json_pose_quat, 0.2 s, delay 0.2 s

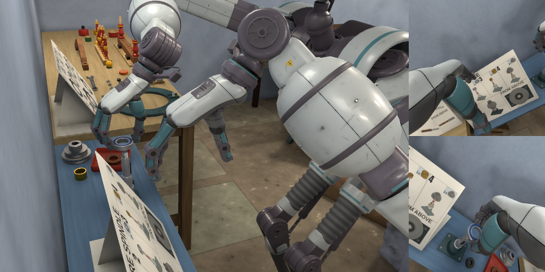R 696 -14 225, 0 -1 -100, 100 7 0, 47, tips 21 24 153, 33 91 154, 9 91 154. L 628 298 333, 0 0 -100, -100 0 0, 119, tips 22 14 152, 30 -130 154, 6 -130 154. Base. Camera 841 833 703, -36 -80 -48, -92 39 4
{"right": {"position": [0.696, -0.014, 0.225], "rotation": [0.003, 0.681, 0.732, -0.002], "gripper": 0.047, "thumb": [0.021, 0.024, 0.153], "index": [0.033, 0.091, 0.154], "middle": [0.009, 0.091, 0.154]}, "left": {"position": [0.628, 0.298, 0.333], "rotation": [0.001, -0.707, 0.707, 0.002], "gripper": 0.119, "thumb": [0.022, 0.014, 0.152], "index": [0.030, -0.130, 0.154], "middle": [0.006, -0.130, 0.154]}, "base": [0.000, 0.000, 0.000]}

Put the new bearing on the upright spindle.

{"right": {"position": [0.694, -0.011, 0.152], "rotation": [0.001, 0.681, 0.732, -0.002], "gripper": 0.031, "thumb": [0.023, 0.047, 0.148], "index": [0.032, 0.080, 0.152], "middle": [0.008, 0.080, 0.151]}}
